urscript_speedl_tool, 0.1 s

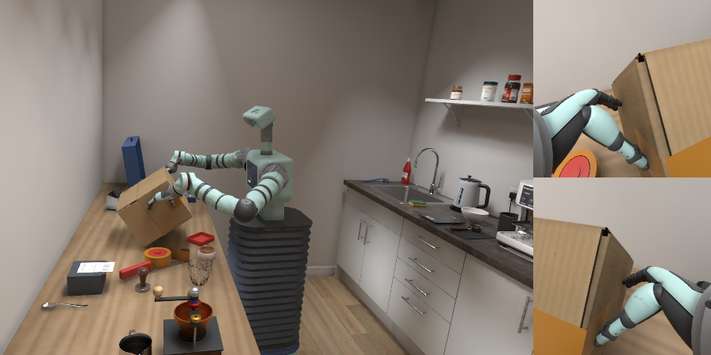R -496 519 1903, 19 78 -60, -97 6 -23, 81, tips 12 -12 103, 16 87 105, 4 90 105. L -413 522 1612, -15 79 59, 94 -6 33, 81, tips 11 12 102, 18 -88 105, 3 -90 105. Base. Camera 733, 2 21 98, 100 -9 0

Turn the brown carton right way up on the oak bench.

speedl(in_tool([-0.045, -0.035, 0.051, -0.59, 0.04, -0.45]), a=5) # right
rq_move(0) # right
set_thumb([0.000, 0.000, 0.000]) # right
set_index([0.000, 0.000, 0.000]) # right
set_middle([0.000, 0.000, 0.000]) # right
speedl(in_tool([-0.037, 0.025, 0.052, 0.56, 0.00, 0.42]), a=5) # left
rq_move(22) # left
set_thumb([0.009, -0.017, 0.000]) # left
set_index([0.000, 0.000, 0.000]) # left
set_middle([0.000, 0.000, 0.000]) # left
set_base([0.000, 0.000, 0.00])
